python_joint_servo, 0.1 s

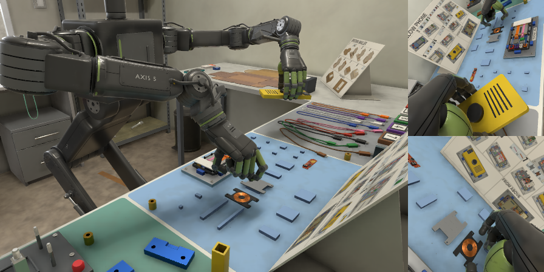R joints 95 46 -105 101 58 -57 65, 560 -187 44, -1 1 -100, 100 6 -1, 31, tips 15 15 108, 16 79 109, 6 44 74, -10 40 66, -21 39 59. L joints 88 56 -77 90 105 -68 -26, 525 230 145, -2 -1 -100, -53 85 0, 67, tips 16 -7 124, 21 -90 125, 4 -90 125, -13 -90 122, -27 -85 109. Torso joints 329. Base. Camera 784 -699 388, -48 78 -40, 85 52 1
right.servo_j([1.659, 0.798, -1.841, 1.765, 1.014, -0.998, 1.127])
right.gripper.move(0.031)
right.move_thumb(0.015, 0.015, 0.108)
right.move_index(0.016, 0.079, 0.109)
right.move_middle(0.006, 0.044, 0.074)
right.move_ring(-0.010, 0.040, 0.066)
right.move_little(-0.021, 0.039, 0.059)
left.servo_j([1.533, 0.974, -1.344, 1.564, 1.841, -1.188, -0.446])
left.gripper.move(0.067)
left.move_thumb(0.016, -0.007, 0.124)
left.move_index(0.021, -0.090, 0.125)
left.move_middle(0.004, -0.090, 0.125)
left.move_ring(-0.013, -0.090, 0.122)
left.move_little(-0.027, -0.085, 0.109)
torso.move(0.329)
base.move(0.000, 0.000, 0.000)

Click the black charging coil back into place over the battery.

right.servo_j([1.669, 0.742, -1.873, 1.723, 0.968, -1.073, 1.309])
right.move_index(0.015, 0.080, 0.109)
right.move_ring(-0.010, 0.040, 0.065)
left.servo_j([1.544, 0.972, -1.341, 1.561, 1.845, -1.199, -0.442])
left.gripper.move(0.052)
left.move_thumb(0.021, -0.069, 0.100)
left.move_index(0.020, -0.054, 0.119)
left.move_middle(0.005, -0.069, 0.122)
left.move_ring(-0.012, -0.080, 0.121)
torso.move(0.324)
